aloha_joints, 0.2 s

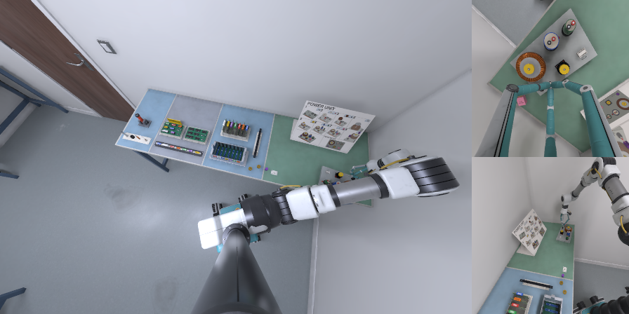R joints 8 124 -94 82 -6 42 108, 72 -801 968, 0 1 -100, 97 -26 0, 2, tips 0 -6 199, 6 4 199, -8 5 199. Torso joints 428. Base. Camera 32 -28 1927, 35 -9 -93, -27 -96 -1
[0.141, 2.170, -1.637, 1.436, -0.113, 0.735, 1.881, 0.01, 0.000, -0.006, 0.199, 0.006, 0.004, 0.199, -0.008, 0.005, 0.199, 0.428, 0.000, 0.000, 0.000]

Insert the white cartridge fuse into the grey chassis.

[0.159, 2.081, -1.686, 1.264, -0.068, 0.807, 1.824, 0.00, 0.000, -0.001, 0.197, -0.002, 0.001, 0.196, 0.000, 0.001, 0.196, 0.428, 0.000, 0.000, 0.000]
